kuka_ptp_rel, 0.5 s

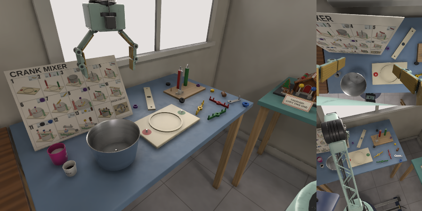R joints -9 35 101 0 44 9, 786 121 240, 0 0 -100, 0 -100 0, 176. Torso joints 150. Base. Camera 129 340 488, 71 -49 -51, -55 -83 3

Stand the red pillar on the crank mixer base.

PTP_REL {A1 -0.06, A2 -0.13, A3 0.15, A4 -0.04, A5 -0.08, A6 0.09}
SET_base({forward 22.9, left -140.7, turn_left -4.96})
